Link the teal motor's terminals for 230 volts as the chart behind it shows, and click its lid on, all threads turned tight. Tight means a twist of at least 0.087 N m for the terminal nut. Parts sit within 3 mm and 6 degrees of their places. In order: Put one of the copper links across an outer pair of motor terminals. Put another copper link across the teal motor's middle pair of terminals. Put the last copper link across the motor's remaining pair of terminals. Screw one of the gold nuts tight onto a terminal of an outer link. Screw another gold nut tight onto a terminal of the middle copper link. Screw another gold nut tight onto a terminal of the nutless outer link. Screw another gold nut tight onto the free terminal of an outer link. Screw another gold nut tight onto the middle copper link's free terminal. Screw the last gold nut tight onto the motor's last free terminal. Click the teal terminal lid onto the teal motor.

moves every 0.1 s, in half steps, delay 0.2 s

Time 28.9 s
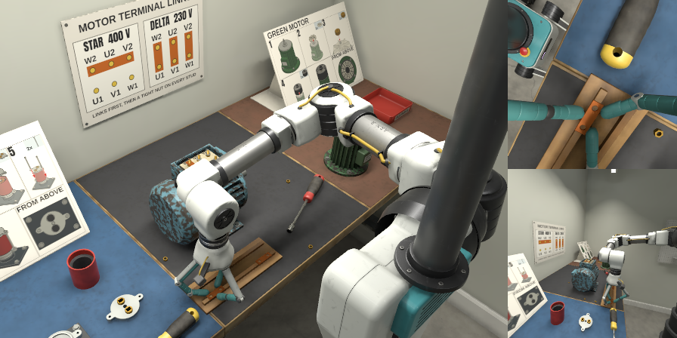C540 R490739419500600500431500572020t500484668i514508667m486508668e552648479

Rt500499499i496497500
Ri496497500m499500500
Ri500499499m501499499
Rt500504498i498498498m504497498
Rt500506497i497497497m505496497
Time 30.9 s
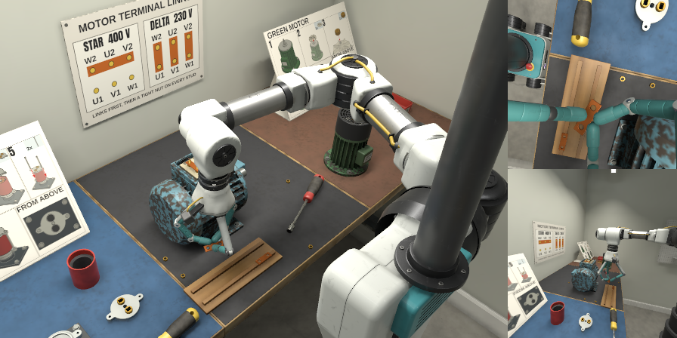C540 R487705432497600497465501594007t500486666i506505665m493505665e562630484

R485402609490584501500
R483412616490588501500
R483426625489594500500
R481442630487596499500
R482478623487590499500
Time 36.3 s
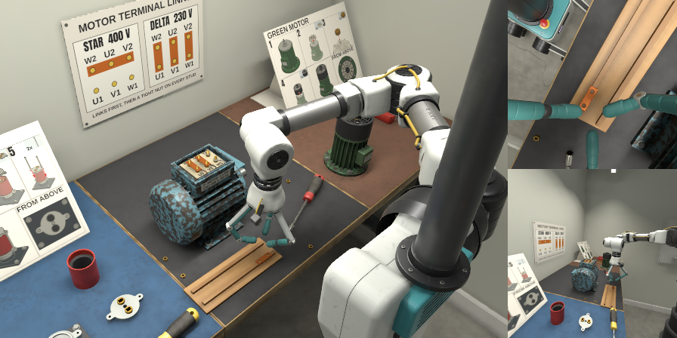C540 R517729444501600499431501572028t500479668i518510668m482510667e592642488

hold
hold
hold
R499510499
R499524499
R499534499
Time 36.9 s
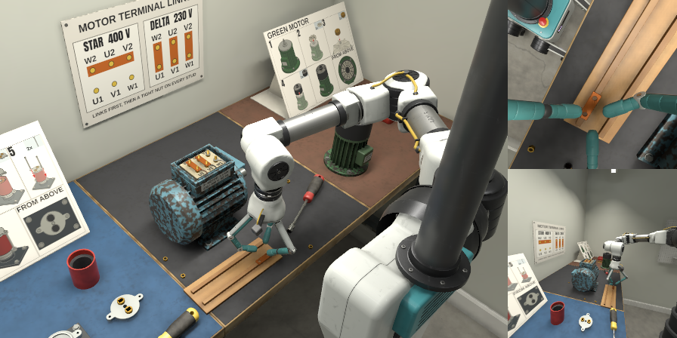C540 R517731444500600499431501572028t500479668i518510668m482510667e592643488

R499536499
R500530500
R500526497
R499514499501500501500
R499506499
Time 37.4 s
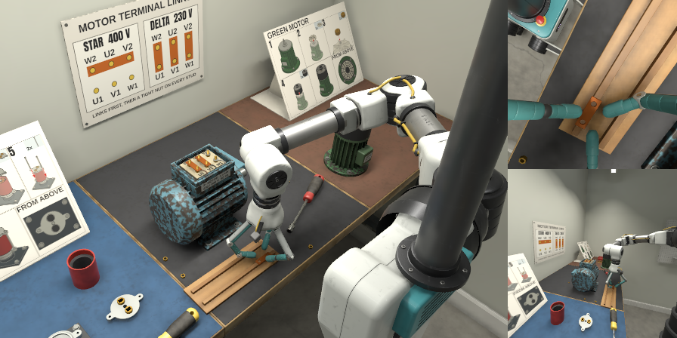C540 R517738444501600499431501572028t500479668i518510668m482510667e592647487

hold
Rt500503500i497499500m502499500
Rt500505500i495498500m504498500
Rt500505500i496497500m504498500
Rt500505500i496497500m504497500
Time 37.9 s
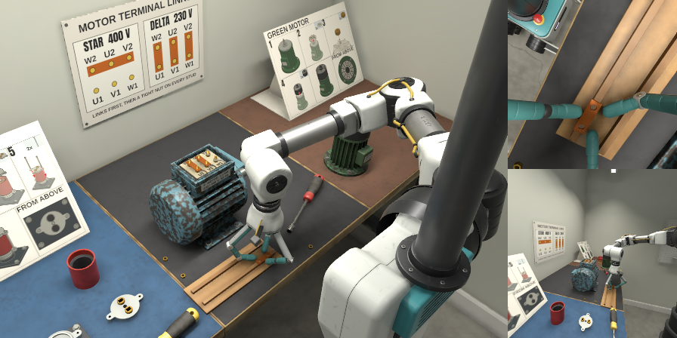C540 R517739445500600500431500572025t500481668i516510668m483510667e592648487

Rt500500499i500499500m504497500
Rt500499500m504497500
Rm504497499
Rt500502499i498499499m501499499
Rt500506497i495497497m502498498
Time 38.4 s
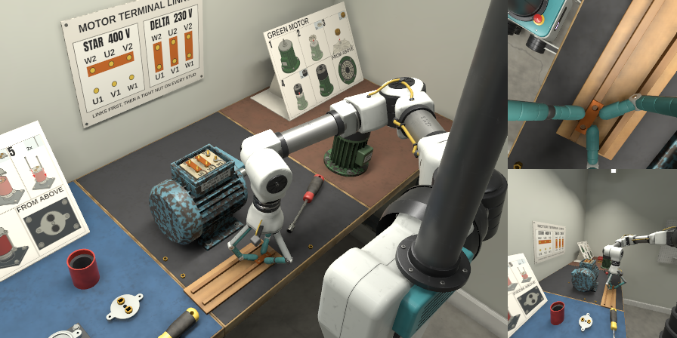C540 R517739445500600500431500572018t500483668i514508668m489507668e592647487

Ri495497497m503498498
Rm503497498
Ri497497499m503497498
hold
hold
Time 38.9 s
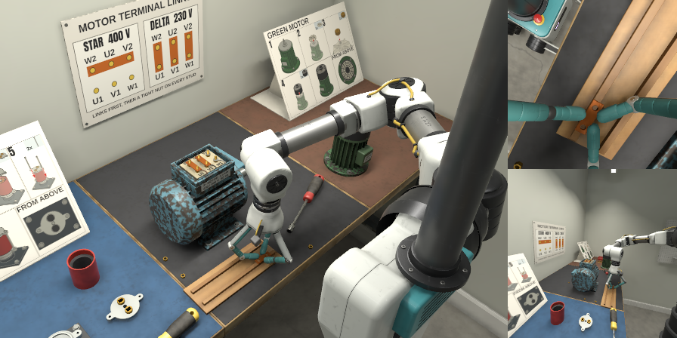C540 R517739445500600500431500572012t500485667i509507666m491507666e592647487

R500490497
R500480497
R500462497
R499444499500502500500t500504499i498498499m502498499
R494410503500510500500
R490382510500520500500e511444506
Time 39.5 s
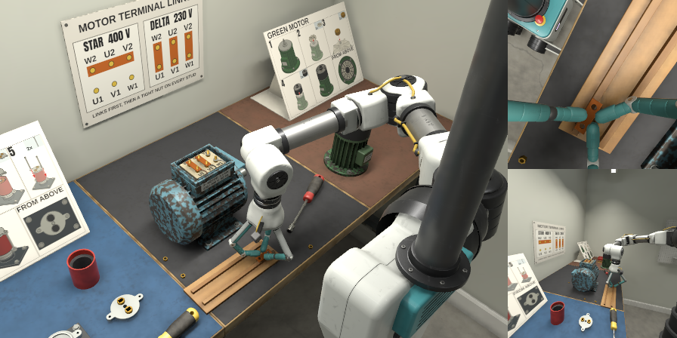C540 R517734445500600500431500572009t500486667i508506666m492505666e592645487

R479360521499536501500i498498499m503498499e514438506
R470354533496550501500e508436503
R459356547494566503500
R451364561493578504500
R438376574492592503500
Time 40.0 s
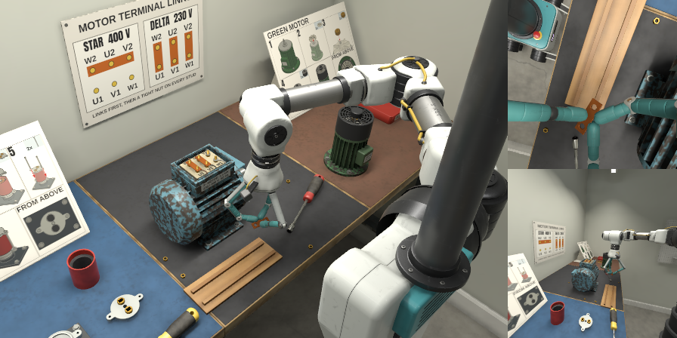C540 R512706450498600498455501589007t500487667i507505665m494505665e593632488

R430392585489602503500
R424414594487610501500e470470499
R420436598484614501500e466472497
R421468596486612500500
R428496589486602500500
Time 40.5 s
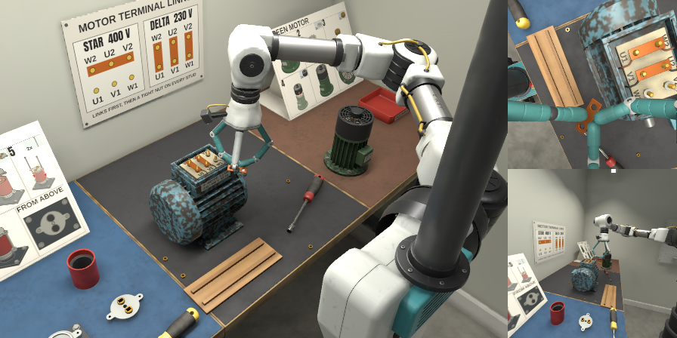C540 R496684469493599492529510595007t500487667i507505665m494505665e588624488

R448522564490572499500
R469532537
R486526514500514500500
hold
hold
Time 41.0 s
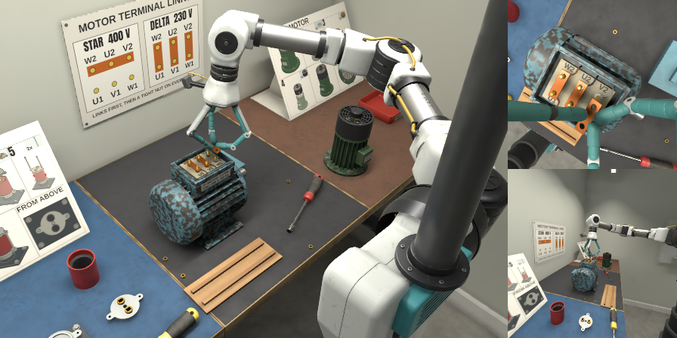C540 R485687482490599488571516569007t500487667i507505665m494505665e581626487

hold
R503498497501498501500
hold
hold
R499502496497500503500
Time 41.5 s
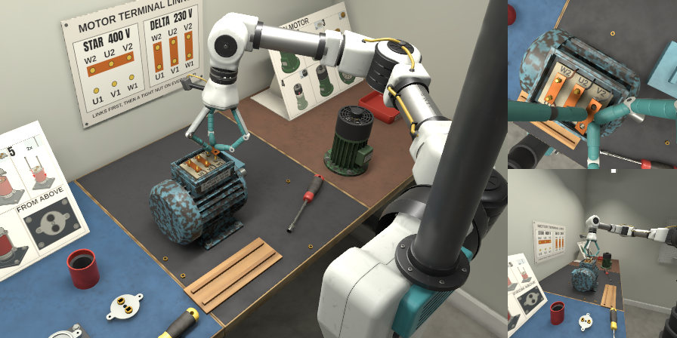C540 R485687482489599489571515569007t500487667i507505665m494505665e582626488

R499506496494500506500
R500510497494500509500
R500510497493500510500
R500506497
hold
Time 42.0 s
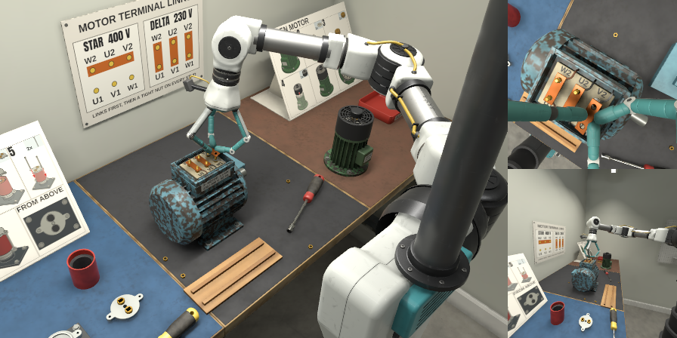C540 R485689482485598486570521569007t500487667i507505665m494505665e584628488

hold
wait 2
R500502497
R500506497
R500510497
R500510497
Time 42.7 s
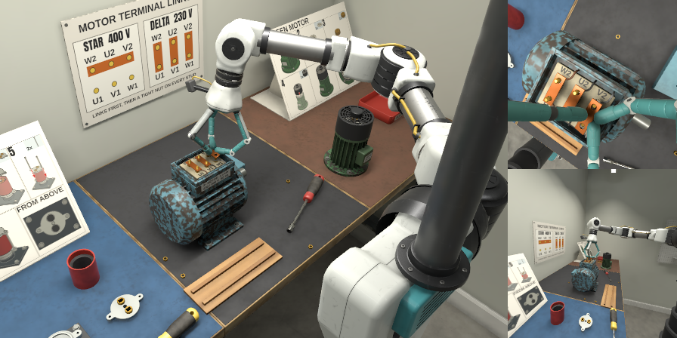C540 R485690482483597485569523568007t500487667i507505665m494505665e585629488

hold
R500502497
hold
hold
hold
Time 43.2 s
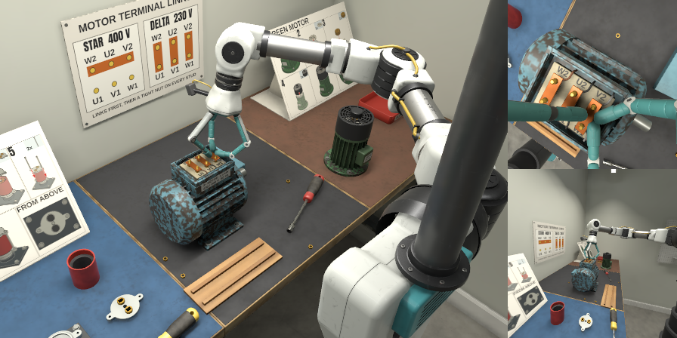C540 R485692482483597485569523568007t500487667i507505665m494505665e585630488

Ri499499500m500498500
Rt500501499i503500501m496500501
Rt500498500i506503502m493503502
Rt500497500i507503502m492503502
Rt500497501i506503502m494503502
Ri503501501
Rt500499500
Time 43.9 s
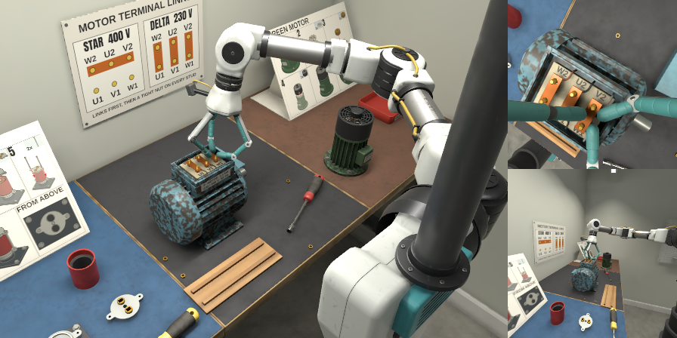C540 R485692482483597485569523568019t500484667i514508667m486508667e585630488

hold
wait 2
R499484496t500502499i498499499m502499499
R503470497t500504498i495497497m505497497
R518458510504496499500t500501499i499499499m502499499
R541458524506492497500t500499501i501501501m499501501
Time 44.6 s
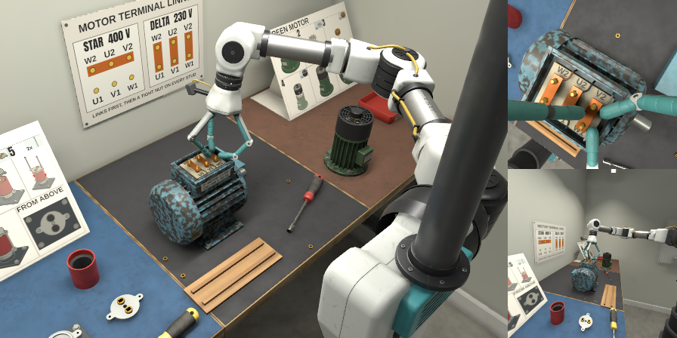C540 R485690482483597485569523568017t500485666i513507666m487507666e585629488

R571482545508486494500
R594512559511482491500
R606542566513482490500
R608558568511482491500
R603570566510482490500e575520493
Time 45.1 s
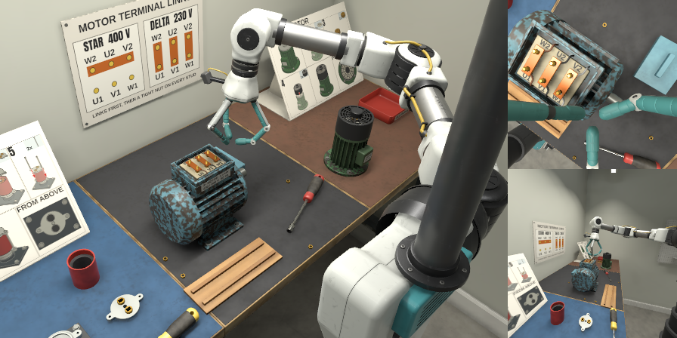C540 R500689493488599490563515576019t500484667i514508667m486508667e596628488

R601576563510484490500e572520490
R595584560510484490500e565522488
R592588558508484491500e557526488
R586596555508486491500e552528487
R581604552508488491500
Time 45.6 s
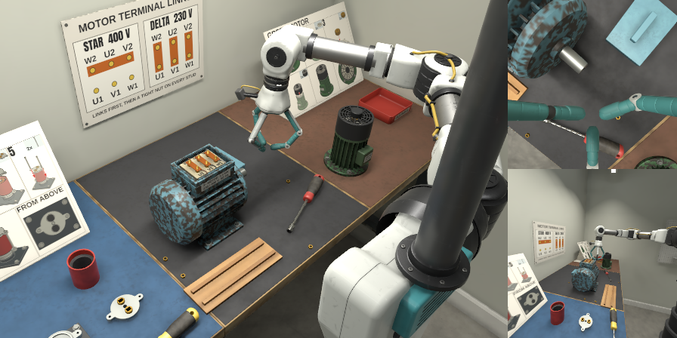C540 R522706508496600496553506584019t500484667i514508667m486508667e611633486

R568608542507490493500
R552606532504492496500
R533586518
R517560508503498500500
R506530500
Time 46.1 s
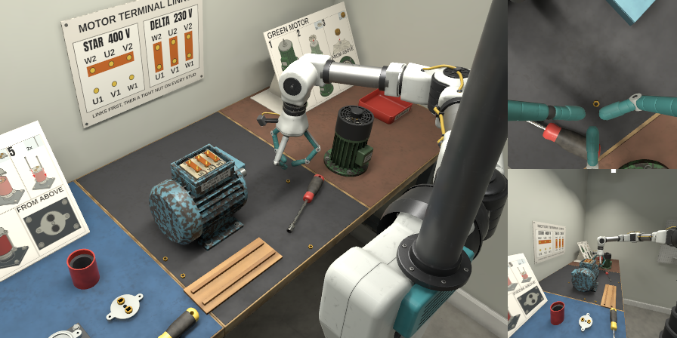C540 R536729517500600499547501588019t500484667i514508667m486508667e617640484

R501512499
hold
hold
hold
hold
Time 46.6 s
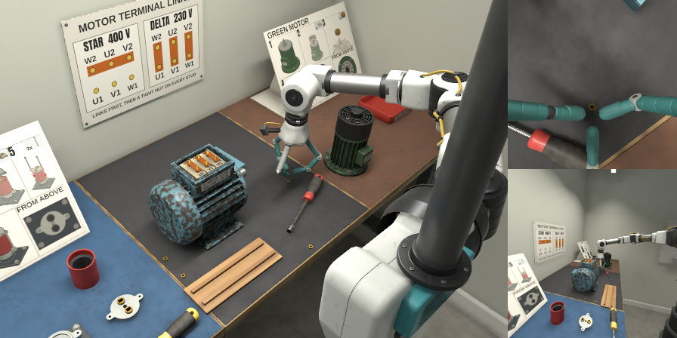C540 R537734518500600500547500588019t500484667i514508667m486508667e618641484

hold
hold
R499494496
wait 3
R500512500500502500500
R500526500
R500536500500504500500
R501536499
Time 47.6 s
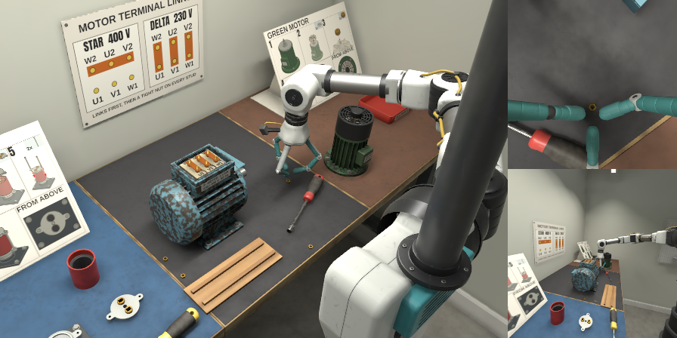C540 R537735518500600500548500588019t500484667i514508667m486508667e617642484

R501532499
R500524497
R500514497
R500506497
hold
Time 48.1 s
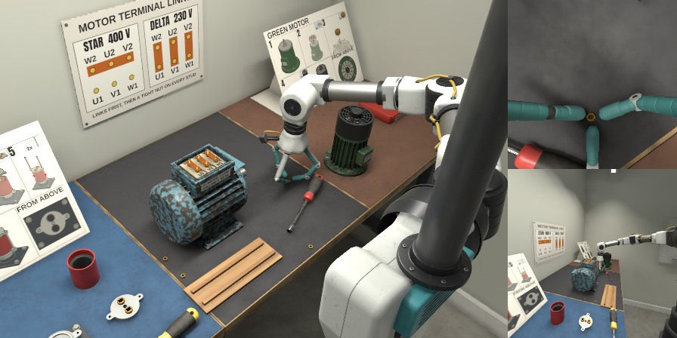C540 R537742518500600500549500587019t500484667i514508667m486508667e616644484

Rt500502500i498499500m502498500
Rt500504500i496498500m504497500
Ri496498500
Rt500504501i496498500m504498500
Rt500504501i496497500m504498500
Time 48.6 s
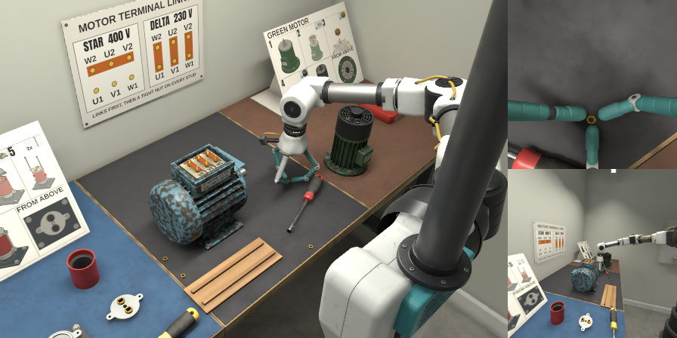C540 R537743518500600500549500587013t500487667i511507667m489506667e616644484

Rt500504501i496497500m504498500
Rt500500499i500499500m501500500
R501500499t500503497i497498497m504498497
Ri496498496m505497496
Ri496498498
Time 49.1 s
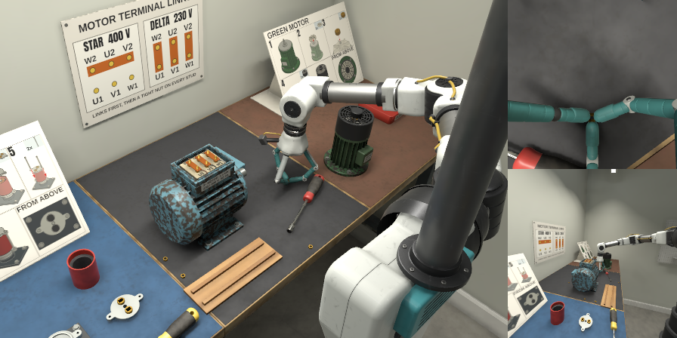C540 R537743518500600500549500587006t500489667i508504668m492505668e616644484

Rm504498498
hold
Rt500502500i495498498m504498498
Rt500503499i495497497m505497497
R500498497
R500492497t500504498i493496496m506496496
R500482497
R499466496t500506497i492496496m507496496
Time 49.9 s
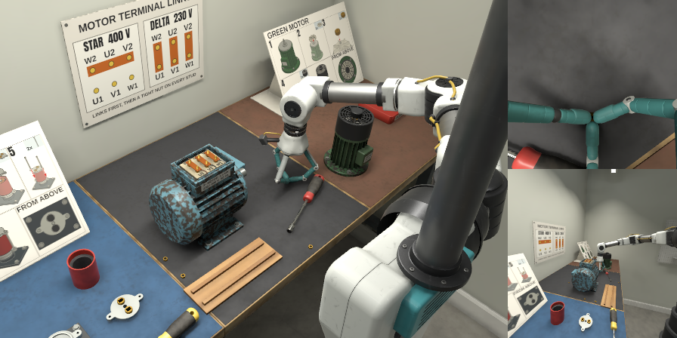C540 R537742518500600500549500587004t500491665i507504666m493504666e616644484

R494446494500498500500
R486418489500490500500e499470504
R473392482500480500500
R456376468500468500500
R442370456500460500500
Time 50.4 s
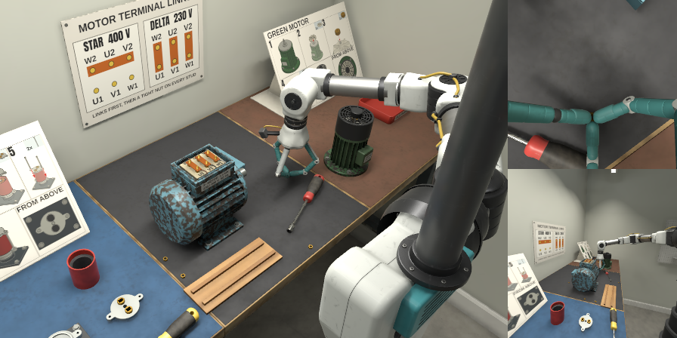C540 R536732518500600500546500589004t500492665i507504666m493504666e617639485

R428374448499452499500
R418380444500448497500
R409390438500446497500
R402398434500444500500e418462512
R399404431500442500500e410460509
